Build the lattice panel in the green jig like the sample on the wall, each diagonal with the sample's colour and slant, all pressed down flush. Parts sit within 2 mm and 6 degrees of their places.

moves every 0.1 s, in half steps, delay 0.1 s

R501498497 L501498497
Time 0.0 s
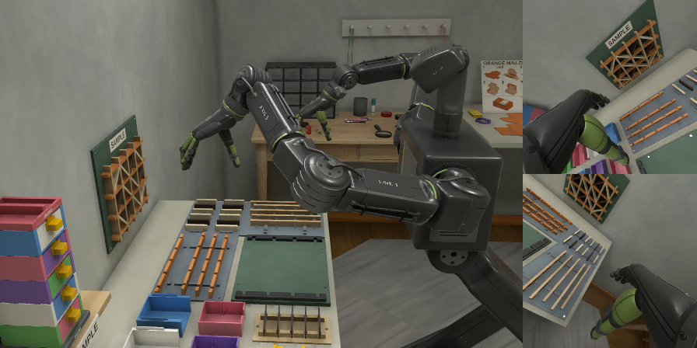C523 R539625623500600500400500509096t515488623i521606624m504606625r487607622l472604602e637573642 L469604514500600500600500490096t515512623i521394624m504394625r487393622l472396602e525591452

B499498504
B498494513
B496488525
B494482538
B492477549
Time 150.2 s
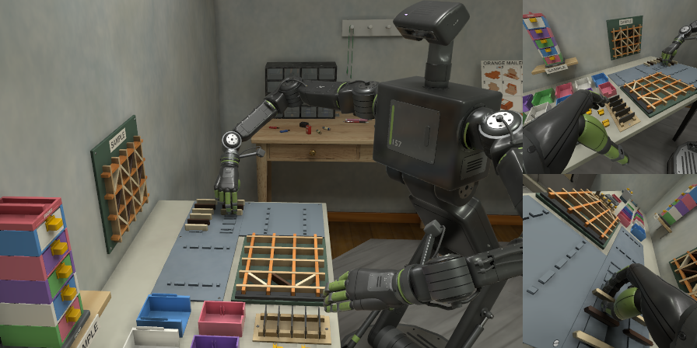C523 R473678601498600493491493401009t515535624i524559625m506559625r490540566l478539559e528597667 L545647440496585553596517479096t515512623i521394624m504394625r487393622l472396602e634617443

Rt500502500i500495500m500495500
Rt500503499i499498499m500499499
Rt501510497i498497498m500497498r500501499l501500499
Rt502517494i498494497m499495497r500500497l501500497
Rt502517493i498492497m499493496
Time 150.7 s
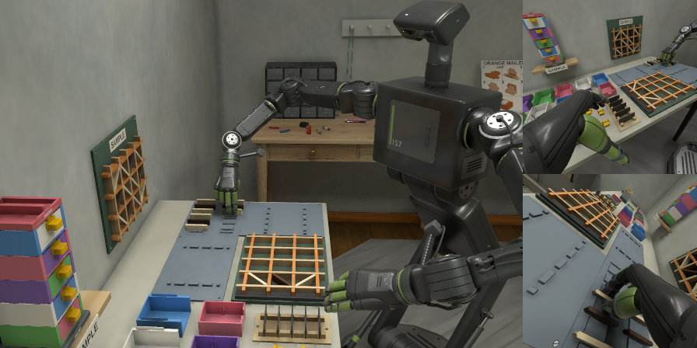C523 R473678601498600493491493401005t515536624i524556625m506556625r490540565l479539559e528597667 L545647440496585553596517479096t515512623i521394624m504394625r487393622l472396602e634617443

Rt502516494i499491497m499492496r500500497l501500497
Rm500491496r500500497
Rr500500497l500501498
Rr500500497l500500498
hold
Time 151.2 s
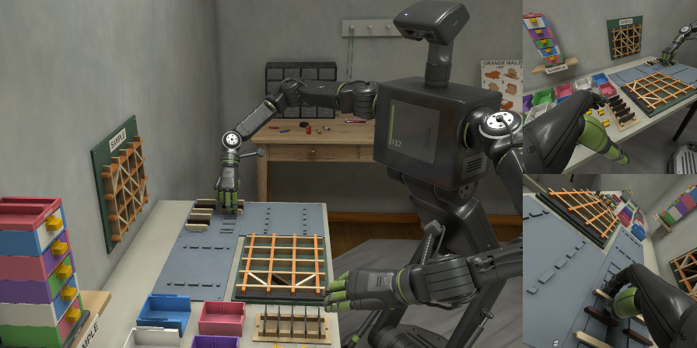C523 R473678601498600493491492401003t515538624i524556625m506556625r490540561l479539555e528597667 L545647440496585553596517479096t515512623i521394624m504394625r487393622l472396602e634617443

Rm499492496r500501497l500501498
R504498499
hold
Rr499501499l500501499
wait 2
Rr500499502
hold
Rr500499502
Rr500499502
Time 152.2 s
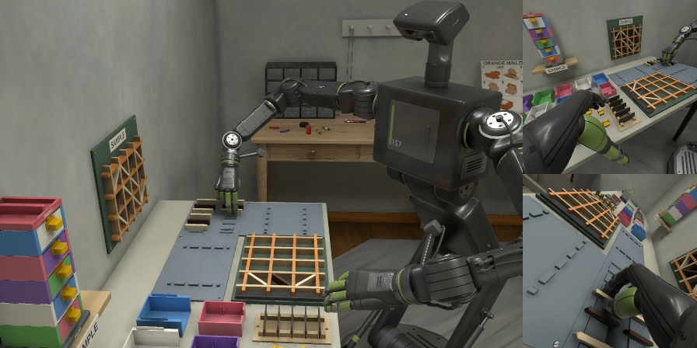C523 R474678601498600493491493401003t515538624i524555625m506556625r490540558l478541551e528597667 L545647440496585553596517479096t515512623i521394624m504394625r487393622l472396602e634617443

Rr500498501
Rr500498501
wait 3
R502488499
R502478499
R502468499
R503462497
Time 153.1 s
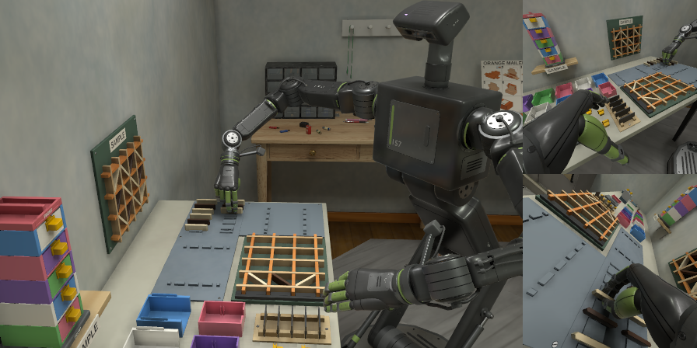C523 R473676601498600493491492401003t515538624i524555625m506556625r490538560l478541551e528597667 L545647440496585553596517479096t515512623i521394624m504394625r487393622l472396602e634617443

R510462481500496500500
R520468461500490500500
R532480434498482501500
R539492414499478503500e468498471
R544498408499476503500
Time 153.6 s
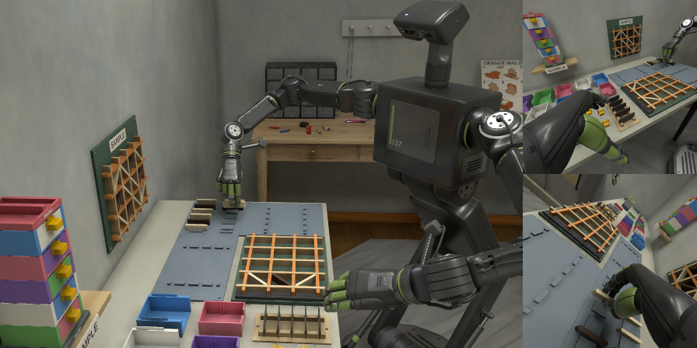C523 R477668592498600492499492400003t515538624i524555625m506556625r490538560l478541551e527596667 L545647440496585553596517479096t515512623i521394624m504394625r487393622l472396602e634617443

R542496409499476503500
R544498408501478502500
R544498408499478503500
R544498408499476503500e458502436
R544498408499476503500e458498430
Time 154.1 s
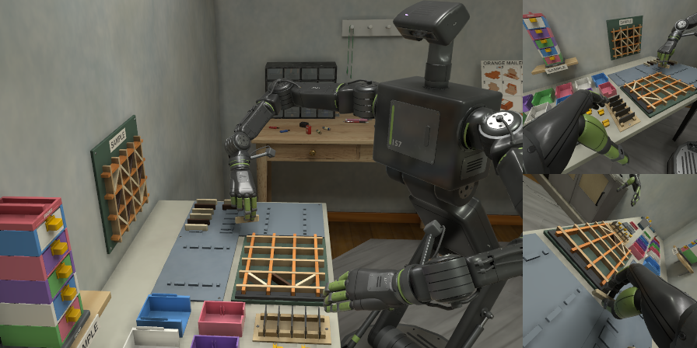C523 R488668567498600492521492402003t515538624i524555625m506556625r490538560l478541551e517597655 L545647440496585553596517479096t515512623i521394624m504394625r487393622l472396602e634617442

R542496409499478503500
R542498411499478503500
R542496409499476503500
R542498411499476503500
R544498410499478503500e479506410
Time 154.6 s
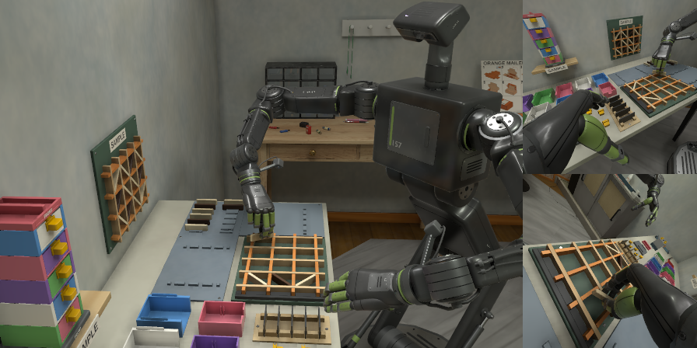C523 R500668541498600491542493410003t515538624i524555625m506556625r490538560l478541551e507598635 L545647440496585553596517479096t515512623i521394624m504394625r487393622l472396602e634618442

R543498412499478503500e484504408
R538498421499480503500e491510414
R530502436498484501500e496512429
R522506456498488501500
R514508474498492501500
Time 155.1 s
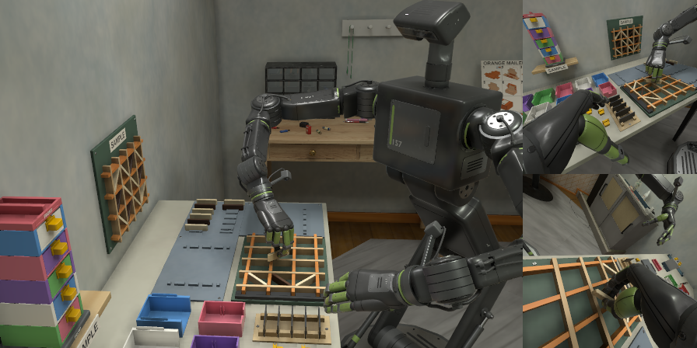C523 R510669518498600490559493420003t515538624i524555625m506556625r490538560l478541551e503600612 L545647439496585553596517479096t515512623i521394624m504394625r487393622l472396602e634617443

R507506489
hold
hold
hold
hold
hold
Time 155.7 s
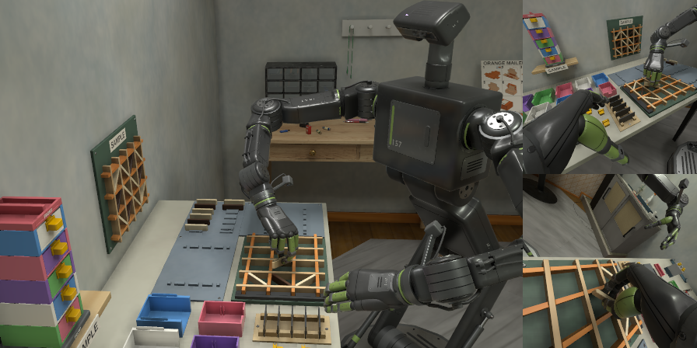C523 R512670515498599489562493422003t515538624i524555625m506556625r490538560l478541551e504601608 L545647440496585553596517479096t515512623i521394624m504394625r487393622l472396602e634617442

R499500504
hold
R499498504
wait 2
R501498502501500502500
R499502503503498503500
R499506503504496505500
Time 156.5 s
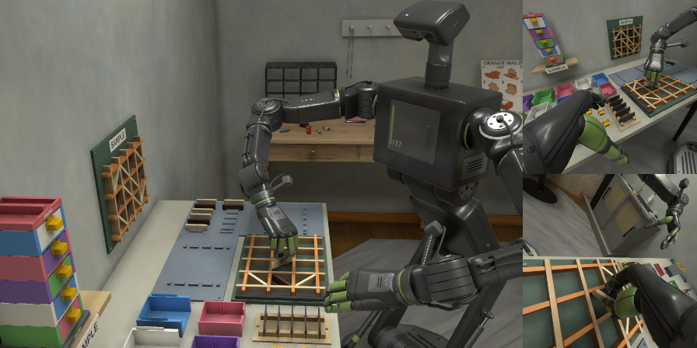C523 R511670515498599490562493422003t515538624i524555625m506556625r490538560l478541551e504601608 L545647440496585553596517479096t515512623i521394624m504394625r487393622l472396602e634617442

R501506502504496505500
R503504503
hold
R505500507
R505500507
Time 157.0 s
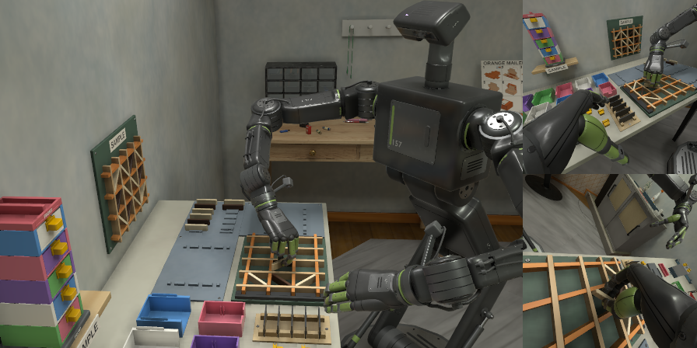C523 R511672515496600492564497423003t515538624i524555625m506556625r490538560l478541551e504601606 L545647439496585553596517479096t515512623i521394624m504394625r487393622l472396602e634617442

R501502504501500497500
R500506500504500494500
R500508500506500494500
R498508501504500494500
R498508501
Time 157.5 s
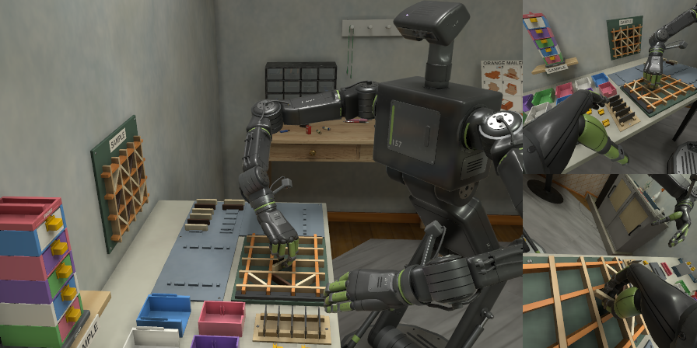C523 R512674515499600495564497423003t515538624i524555625m506556625r490538560l478541551e504602605 L545647439496585553596517479096t515512623i521394624m504394625r487393622l472396602e634617442

R500510500501500497500
R501510502
R501508504
hold
R501500502
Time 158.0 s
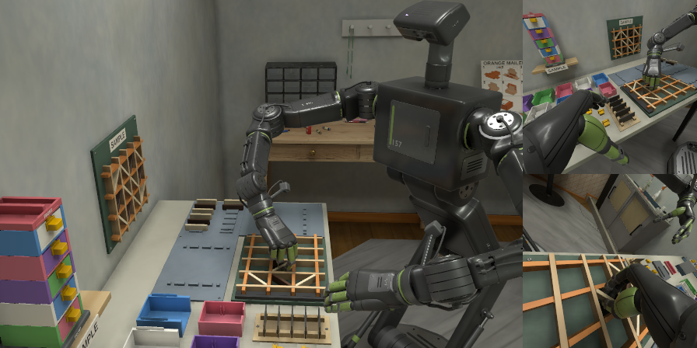C523 R512676515501600497564497423003t515538624i524555625m506556625r490538560l478541551e504605604 L545647440496585553596517479096t515512623i521394624m504394625r487393622l472396602e634617442

hold
hold
Rt501511496i499494498m500494497r500499501
R501498502t500503499i500498499m500498499
R501496502t500499500i500501500m500501500r500501500
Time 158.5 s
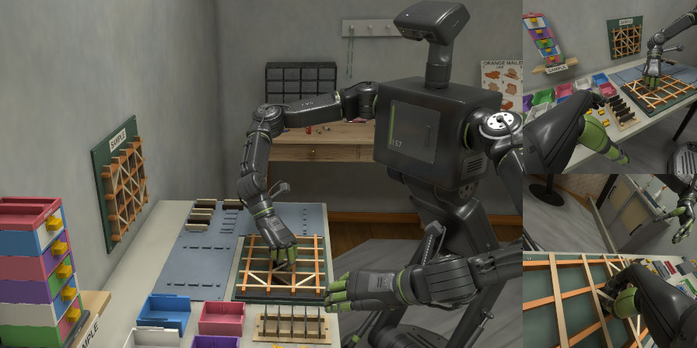C523 R511677515501600497563497423003t515537624i524555625m506556625r490538560l478541551e504605604 L545647440496585553596517479096t515512623i521394624m504394625r487393622l472396602e634617442

R501492502t500497500i500504500m500504500r500501499
R501486502t500496500i500505500m500505500
R501478504
R501470504i500503500r500500501l500499501e497482499
R500466506m500501500l500500502e497478503
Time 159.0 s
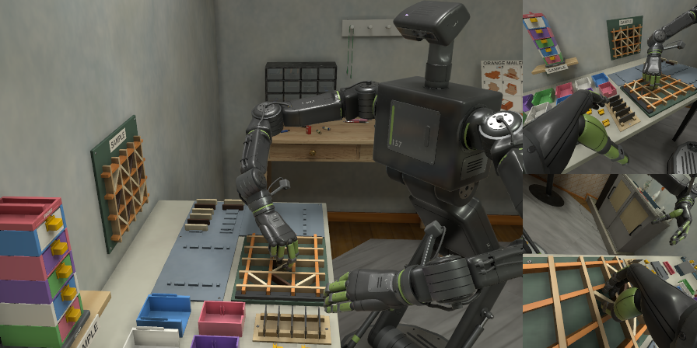C523 R511674515501600497563497423013t515532624i525560625m506561625r490538560l478541551e504604604 L545647439496585553596517479096t515512623i521394624m504394625r487393622l472396602e634617442

R493470522500504500500i499501500r500500502l500499503e496480518
R486480543500510500500i499501500m500501500r500502504l501498503e496486544
R473486567498516501500l501499505e500490570
R467496586499520498500e504494583
R465498593499522498500r500501501l500500503e510494588
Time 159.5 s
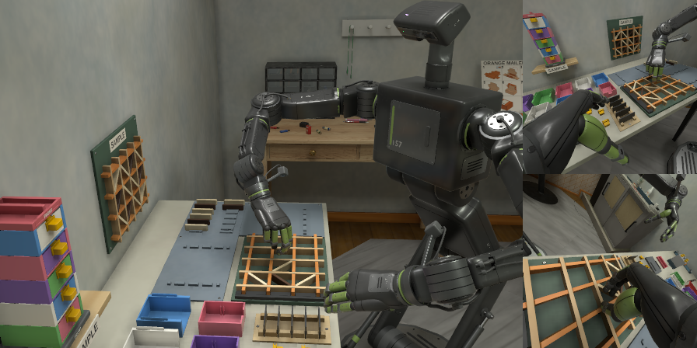C523 R507668526500600496556497418015t515532624i524562625m506562625r490539564l479539557e503598614 L545647439496585553596517479096t515512623i521394624m504394625r487393622l472396602e634617442

R465500593499522498500r500501501l500500502e516496588
R465498591498520501500e522496586
R465498593498520501500l500500501e528498585
R465500593500522500500e529496577
R465500593499522498500e532492571
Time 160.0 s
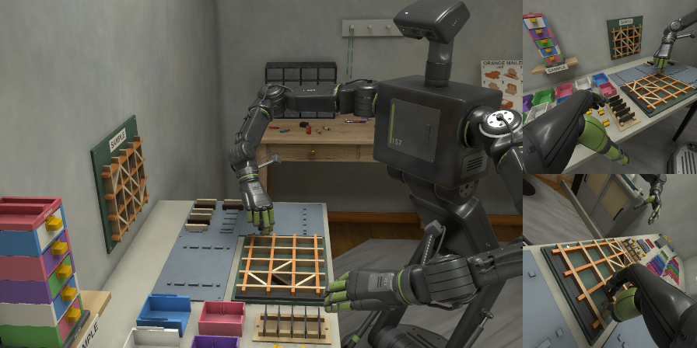C523 R498668549500600495540495409015t515532624i524562625m506562625r490540566l479539559e509597639 L545647440496585553596517479096t515512623i521394624m504394625r487393622l472396602e634617443

R465498591499520498500e537498569
R465496591500520500500e541498566
R465498593500520500500e540496558
R466500591500522500500e540494554
R465498591500522500500
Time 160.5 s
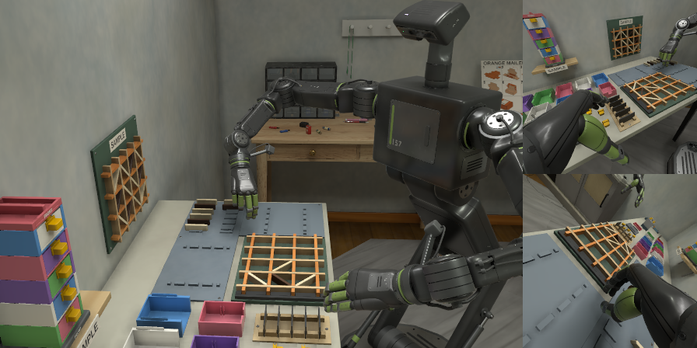C523 R487668576500600494519494402015t515532624i524562625m506562625r490540566l479539560e519596658 L545647440496585553596517479096t515512623i521394624m504394625r487393622l472396602e634617443

R465498591500522500500
R465502591500520500500
R466504589499520498500
R471508580499518498500
R475512566500516500500
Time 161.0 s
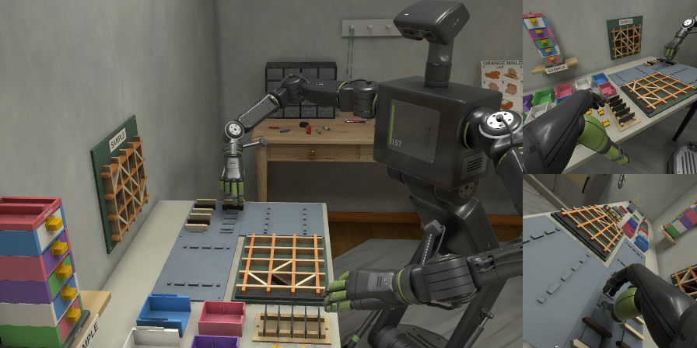C523 R477669601499600493499493400015t515532624i524562625m506562625r490540566l479539560e530595669 L545647440496585553596517479096t515512623i521394624m504394625r487393622l472396602e634617443

R483514547501512502500
R491512529
R498508513500502500500
R501502502500502500500
R502498499
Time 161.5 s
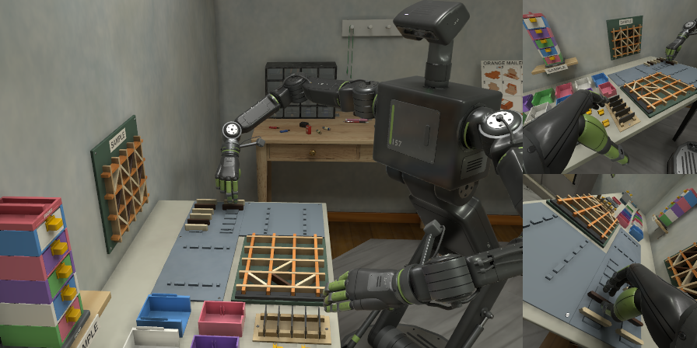C523 R474673610499600493492493401015t515532624i524562625m506562625r490540566l479539560e532595671 L545647440496585553596517479096t515512623i521394624m504394625r487393622l472396602e634617443

hold
hold
hold
R503496497
hold
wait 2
